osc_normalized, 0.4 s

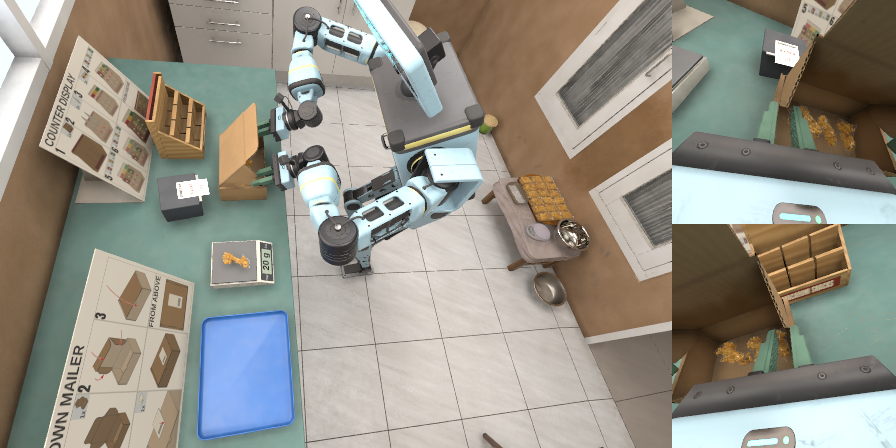R 566 -98 104, 90 -1 -44, -5 -100 -7, 18. L 564 101 105, 89 1 -45, 5 -100 8, 18. Base. Camera 553 722 987, -22 -44 -87, -97 13 18

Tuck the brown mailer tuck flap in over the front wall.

[-0.149, -0.002, 0.075, 0.000, 0.000, 0.000, 0.66, -0.150, 0.002, 0.079, 0.000, 0.000, 0.000, 0.66, 0.000, 0.000, 0.000]
